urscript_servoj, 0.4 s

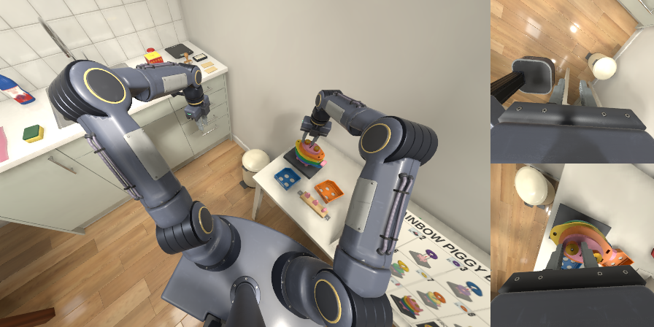R joints -18 59 -6 58 -16 68 21, 609 -66 155, 0 0 -100, 1 -100 0, 34. L joints 34 25 21 86 -30 68 86, 469 401 219, 0 0 -100, 100 0 0, 29. Torso joints 590. Base. Camera 38 27 750, 49 19 -85, 37 -93 0
servoj([-0.3209, 1.0368, -0.0985, 1.0193, -0.2745, 1.1903, 0.3707]) # right
rq_move(175) # right
servoj([0.5859, 0.4349, 0.3617, 1.5061, -0.5291, 1.1828, 1.5024]) # left
rq_move(189) # left
set_torso([0.590])
set_base([0.000, 0.000, 0.0000])

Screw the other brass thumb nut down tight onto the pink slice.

servoj([-0.2321, 1.0366, 0.0888, 1.0182, -0.4414, 1.2204, -0.5151]) # right
